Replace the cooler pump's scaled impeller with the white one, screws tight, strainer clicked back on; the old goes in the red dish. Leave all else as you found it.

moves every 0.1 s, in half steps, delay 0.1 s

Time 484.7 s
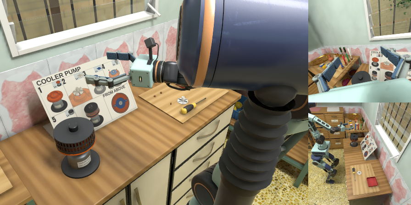C536 R459593419404508526526496597138e560551327

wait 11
E500493
E500474
E500447
E500416
E500388
E528393
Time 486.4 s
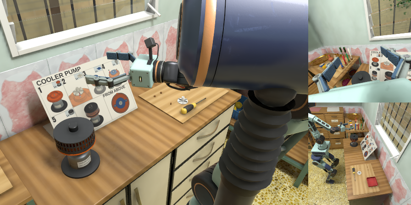C536 R459593419404508526526496597138e560551327

E581429
E627465
E624515
E582568
E539602
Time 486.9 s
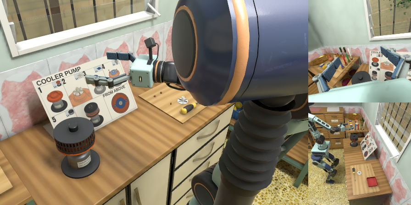C536 R459593419404508526526496597138e560551327

E513608
E504589
E501561
hold
hold
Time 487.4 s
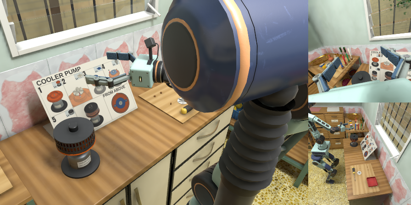C536 R459593419404508526526496597138e560551327

hold
hold
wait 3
E500502
E500505
E500507
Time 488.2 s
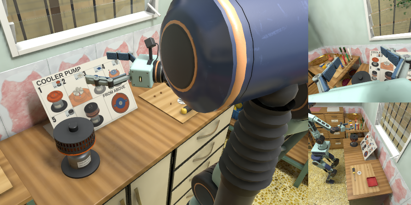C536 R459593419404508526526496597138e560551327

hold
hold
hold
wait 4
R500498500
R500490500e500490500
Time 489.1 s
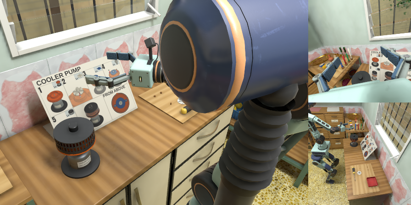C536 R459593419404508526526496597138e560551327

R500476500e500474500
R500462500e500462500
R500452500e502458496
R500446500e503458495
R500452500e501458498
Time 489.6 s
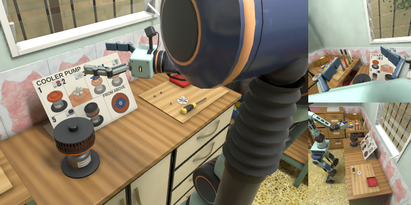C536 R459582419404508526526496597138e560542327

R500458500e500458500
R500462500e499460502
R500460500e500458500
R500458500e500458500
R500460500e500460500
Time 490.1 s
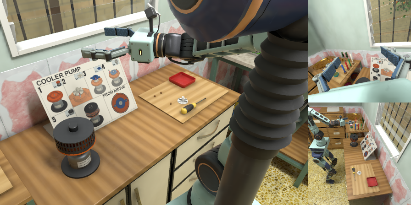C536 R459570419404508526526496597138e560530327

R500460500e500460500
R500462500e499460502
R500462500e499458502
R500470500e497456505
R500484500e497468505
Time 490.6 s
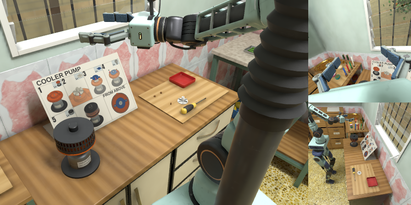C536 R459560418404508526526496597138e560519327

hold
hold
hold
hold
R500498500
hold
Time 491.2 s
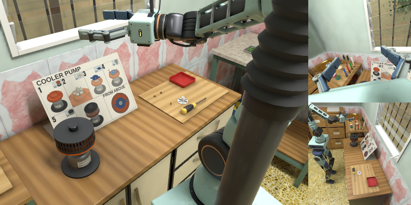C536 R459560418404508526526496597138e560518327

R499500502503500497500
R496506505510500493500
R494510508514498489500
R493514510520498485500
R491518514526496481500
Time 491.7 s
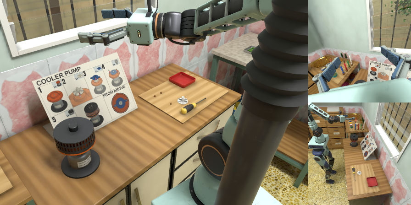C536 R458562420404512526524484596138e558517329

R488522517533496476500e496496518
R486524522539494472500e498496519
R487526523545492468500e493496521
R488528530552490464500e488496521
R486528535557488462500e486496525
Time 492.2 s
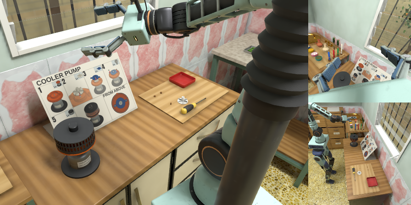C536 R454568426408527527507443582138e556516334

R486528540561486458500e484496526
R488526545567484454500e484494526
R483528552571482451500
R473542540544492463500
R466558511494510489500e464498521
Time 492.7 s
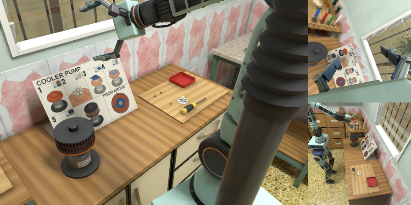C536 R449577438418545535468413537138e550515343

R466566489460522506500e464500516
R473570481447530515500e469500519
R475572478444532516500e474500523
R478574477442532515500e477500527
R480576476443532513500e480502530
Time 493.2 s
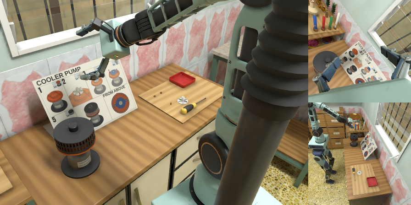C536 R441596433422552533491437577138e541515349

R487578476451530506500
R489576475464524497500
R493574472473520492500e492504536
R495568472476518491500e499504539
R499562473475522493500e505506542
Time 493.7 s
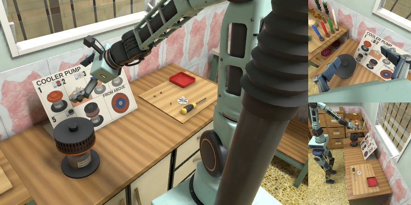C536 R439616427430564531511467594138e538515358

R495550467477520494500e507506536
R495538467480518495500e509506533
R499530469484518497500e514506533
R500520471485516500500e519506531
R499512473485516500500e522506530
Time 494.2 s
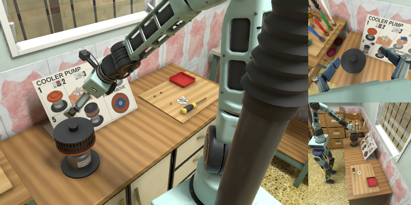C536 R439625418438572530528484595138e542517366

R499504478488516501500e522506528
R501498478490516502500e524506524
R500492480489514504500e526506521
R501490483491514505500e527506519
R502486486494512504500e526506516
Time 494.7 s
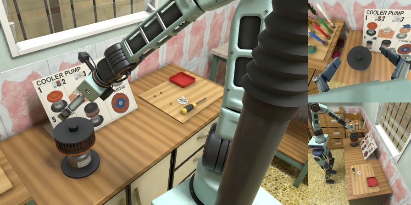C536 R439624413441574532542494591138e548519372

R501484487496510505500e523504513
R502484490496510505500e522504510
R503484493497510503500e518504508
R503486495497508503500e515504505
R500488496498506504500e512502503
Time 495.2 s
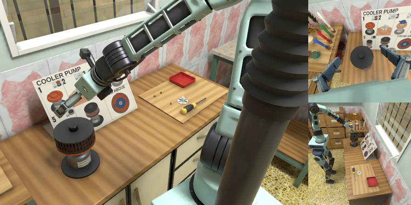C536 R440619410441573535550499586138e553520374

R501490498498504504500e510502502
R501494498499502502500e506500501
R501498498
hold
R500500500
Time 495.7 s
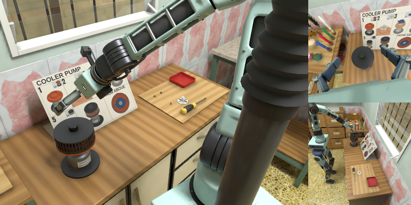C536 R440618410441572536552500585138e555520375

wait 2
E500507
E500530
E500562
E500591
E500605
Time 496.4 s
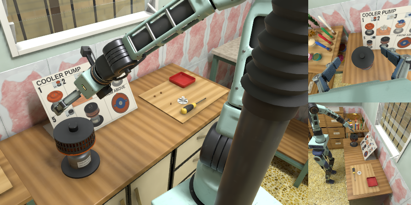C536 R440618410441572536552500585138e555520375

E500598
E500571
hold
hold
hold
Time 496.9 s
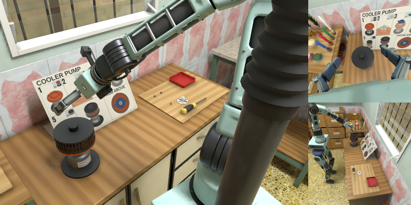C536 R440618410441572536552500585138e555520375

hold
hold
hold
R500504500500500500460
R497524503500500500460
R494546504500500500460e447488476
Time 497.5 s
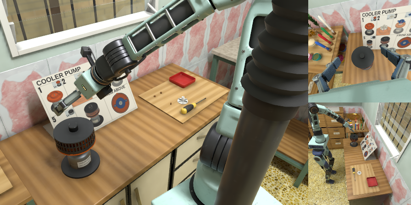C536 R440620410441572536552500585133e552519373

R493564501500500500460e459512541
R492574503500500500460e480544612
R490576508500500500460
R484570506500500500472
R482556505
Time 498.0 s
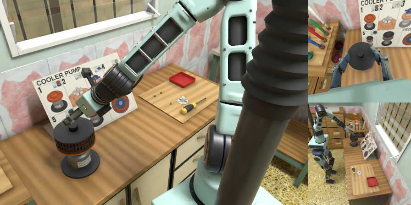C536 R437639412441572536552500585065e543530395

R485542509
R490526508
R494510504
hold
hold
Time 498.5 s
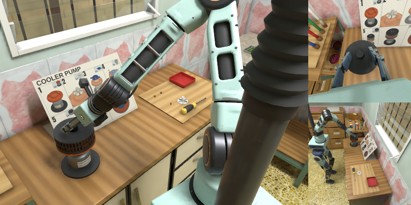C536 R434645413441572536552500585065e539536404

R500500500500500500460
R500500500500500500460
R500500500500500500460
R500500500500500500460
R500500500500500500460
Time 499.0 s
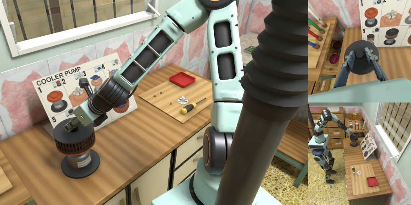C536 R434645413441572536552500585031e539536404

hold
hold
hold
hold
hold
R500478500
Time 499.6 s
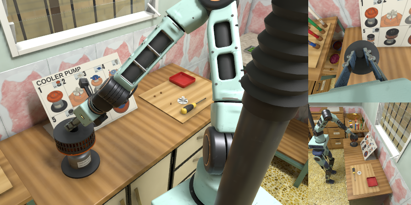C536 R434645413441572536552500585030e539536404

R500456500
R502434501
R500428500
R498442499e511456419
R498458499e506472443
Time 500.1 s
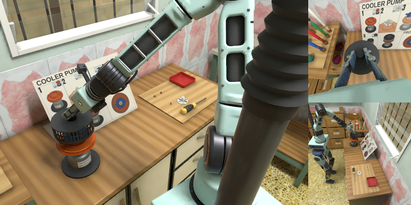C536 R434630413441572536552500585030e543523384

R499478502e503486470
Re501496489
hold
hold
hold
B499497503
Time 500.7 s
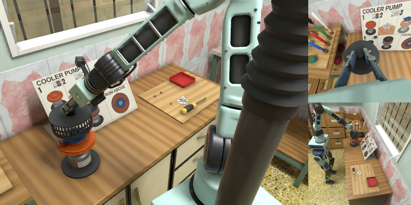C536 R434627413441572536552500585030e543521380

B499491507
B498483512
B497477516
B496473519
B496469522
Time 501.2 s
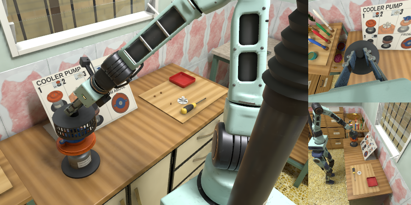C536 R439627412440572533548500588030e550521384

R500500500 B496466524
B496465525
B496466525
B496468524
B496471522
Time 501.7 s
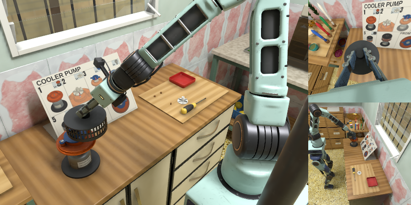C536 R449627410437572528540500592030e562521393

B496475518
B497480514
B498486510
B499493506
hold
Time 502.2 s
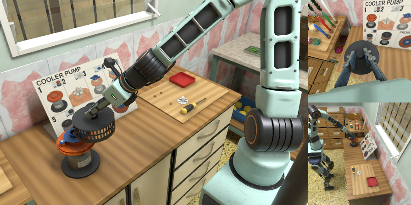C536 R455627409435572524535500594030e568521398

hold
hold
hold
R502500504
R512500521500506500500
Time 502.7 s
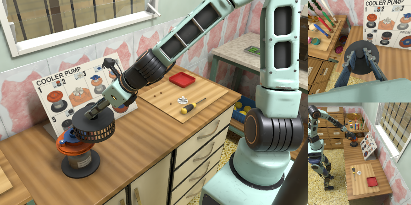C536 R454627409435572525535500594030e568521397

R526502543498512499500
R540502568498518496500
R550502585500522497500e519494487
R553504592500524497500e520498497
R555504596500526497500e517500500
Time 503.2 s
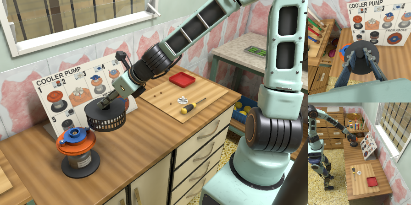C536 R465628428442574534551500586030e573520395

R555504596501528498500e515502503
R555502596503526500500e515504510
R555502596502526501500
R556506597502526501500
R553516592502526501500
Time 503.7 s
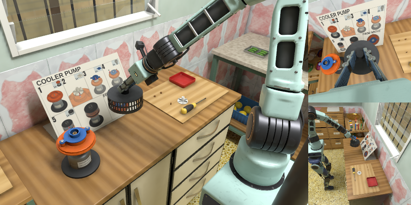C536 R480630454452574547570500572030e577521398

R550528588503524502500
R540554571503518502500e524546586
R530580551503512500500e525568609
R518598533e519582612
R512606518
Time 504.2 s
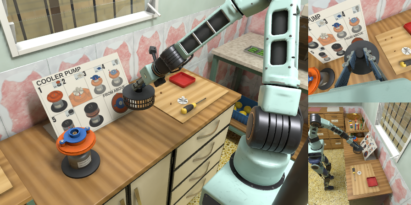C536 R489646472459573555580499560030e582536422

R507608510
R507606507
R505594506
R504574505
R503556502
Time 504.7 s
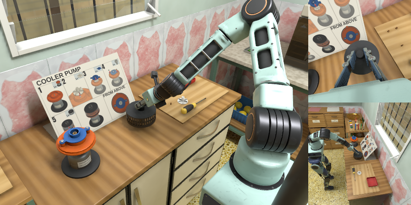C536 R491672475459572555580499560030e583560442

R500538500
R500518500
hold
hold
R501506498498500499534
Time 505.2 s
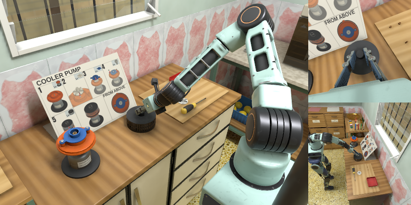C536 R491677475458572555580500560030e583565444

hold
hold
hold
R500498500
hold
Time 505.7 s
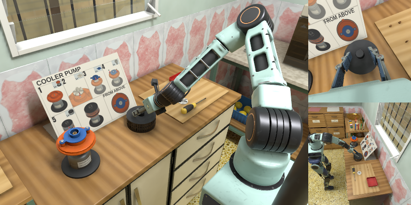C536 R491678475458572555580500560065e583565444

R501496498
R508480489
R518460478500500500505
R530444472498504499500
R540442475494512498500
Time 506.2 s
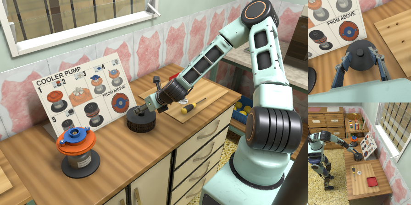C536 R495670471459573555580500560070e585556439

R547460489485524497500
R551482507480536498500e496450460
R556498525476550495500e485470477
R560508536476558493500
R561512539481560492500
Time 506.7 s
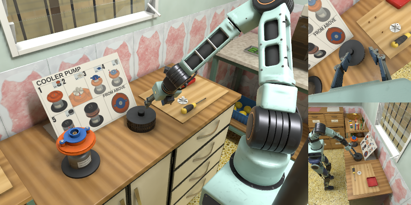C536 R509665474482584552596505526070e584544431

R562512537484562491500
R563512535490562490500e477520518
R565512537494564488500e475528524
R563514535499564487500e467532526
R562512537505562486500e463532525
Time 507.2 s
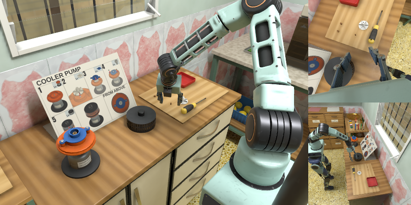C536 R527669484519588544594496467070e577549435

R559512535508560486500e463534525
R556510532510554485500e463536525
R543508526511542488500
R529504518509528491500
R514502508506514495500
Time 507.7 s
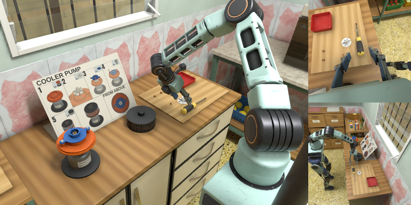C536 R539671492546582536571491430070e569557440

hold
hold
hold
R505516506
R512534511
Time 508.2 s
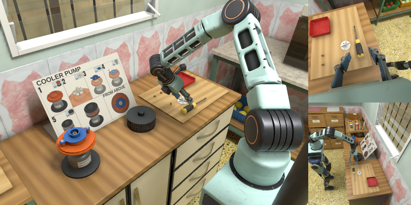C536 R540673492547580536569491428070e568559441

R517550514
R517556517
R518550516
R517542514e507530515
R515532510e509524511
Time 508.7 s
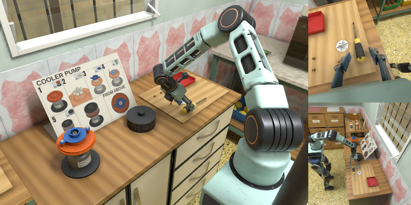C536 R545686497547580536569491428070e569567446

R513526507
R507512505
hold
R499500502
R500500500500500500460
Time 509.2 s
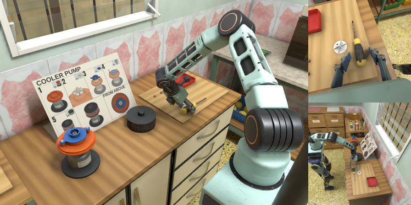C536 R546689498547580536569491428070e569570447

R500500500500500500460
R500500500500500500460
R500500500500500500460
R500500500500500500460
R498500499500500500468
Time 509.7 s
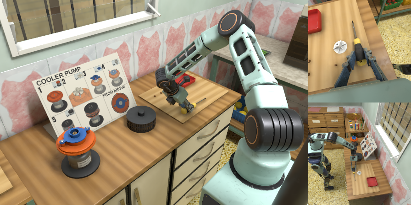C536 R547689498547580536569491428032e569570447

hold
hold
R500500500
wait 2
R500476500497500505500
R501452498493500510500
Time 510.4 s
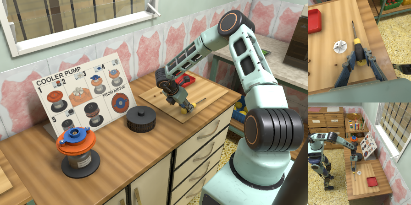C536 R546689498547581535569491428031e570568446

R504440498487502522500
R502438497479502536500e594454471
R501436498473502542500e609468472
R501436498470502542500
R499436502467502543500
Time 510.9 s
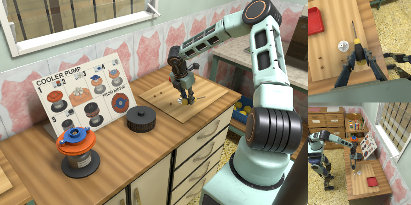C536 R546672497523596519570498429031e593558439

R500442500464502543500
R497446500463502542500
R498452499462500539500
R497458498461500541500
R497464498461500541500
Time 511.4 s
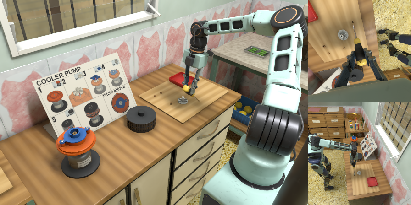C536 R546657497485598485570500428031e610569440

R497472498461500541500e515586528
R495480497462500539500
R495488497463500538500
R495494497466500534500
R497506498473500527500e477576523
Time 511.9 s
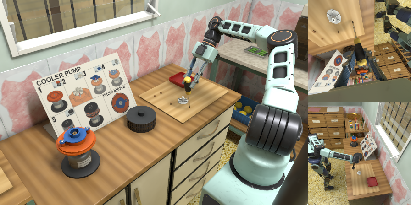C536 R545650496452575455569501428031e609590447

R498518496482500519500e484566516
R498526496491500509500e490546510
R498528499
R500522500
R499522502498500499500
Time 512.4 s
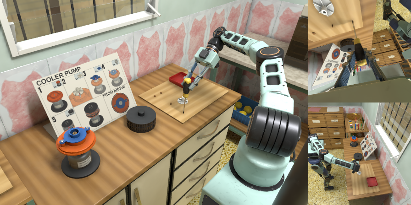C536 R545653496444563447569501428031e606600449

hold
hold
R498520499502500497505
R500518500
R500518500502500494500
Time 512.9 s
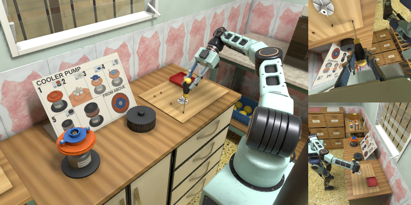C536 R545653496443562446569501428032e606601449

R499518502507500490500
R500516500514500483500
R502516501519500477490
R502516501523502475500
R502518501525502471500
